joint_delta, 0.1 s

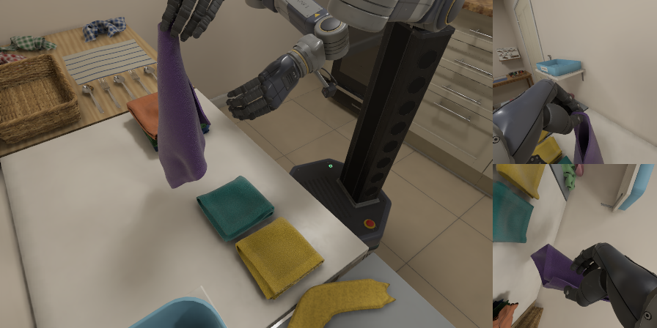R joints -29 85 -93 68 18 -82 19, 507 234 1018, 79 -40 -46, 44 90 -1, 31, tips 15 24 124, 21 70 125, 4 70 125, -12 70 121, -28 72 109. L joints 24 106 -84 81 33 -116 125, 622 236 1202, 62 28 -73, -8 -91 -41, 0, tips 15 -39 124, 22 -50 126, 4 -46 125, -12 -47 122, -27 -83 110. Torso joints 560. Base. Camera 651 783 1415, -20 -67 -71, -96 28 0

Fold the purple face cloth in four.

R476501497467496503498500t500500500i500501500m500500500r500500501l500500500 L479541448463567500537501t507458474i496527485m501512493r500500500l500499500 T499 B500500500
